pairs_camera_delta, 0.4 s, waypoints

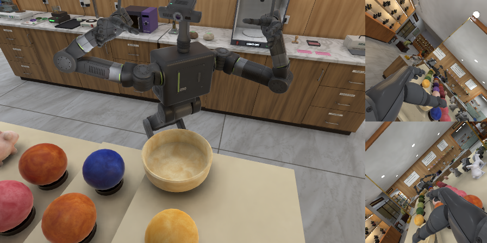R -202 -282 683, 61 55 -56, -77 28 -57, 96, tips 15 -12 123, 21 106 124, 4 106 125, -13 107 122, -28 104 102. L 242 -302 718, -86 34 -37, -50 -50 71, 94, tips 41 -3 125, 22 -111 122, 4 -112 125, -13 -110 121, -28 -105 102. Camera 593, 1 -77 -64

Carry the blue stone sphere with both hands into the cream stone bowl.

R: position x=+0 y=+0 z=+0 rotation rx=+0.0 ry=+0.0 rz=+0.0 | L: position x=+0 y=+0 z=+0 rotation rx=+0.0 ry=+0.0 rz=+0.0 grip=-65 thumb thumb_x=+19 thumb_y=-99 thumb_z=-49 index index_x=+5 index_y=-32 index_z=-24 middle middle_x=+0 middle_y=-40 middle_z=-21 ring ring_x=-4 ring_y=-33 ring_z=-21 little little_x=-11 little_y=-17 little_z=-15
